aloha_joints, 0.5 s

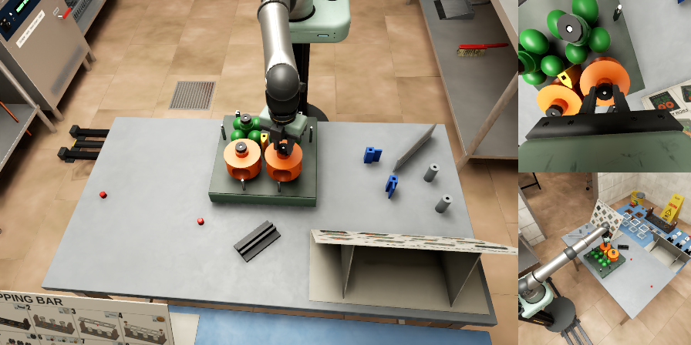R joints 9 72 41 27 -39 87 29, 769 0 162, 0 -1 -100, 35 94 -1, 29. Torso joints 578. Base. Camera 1370 47 912, -56 -11 -82, -10 99 -7
[0.149, 1.249, 0.715, 0.472, -0.678, 1.527, 0.509, 0.26, 0.578, 0.000, 0.000, 0.000]

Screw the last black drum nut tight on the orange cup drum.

[0.131, 1.233, 0.600, 0.471, -0.561, 1.509, 1.569, 0.18, 0.578, 0.000, 0.000, 0.000]
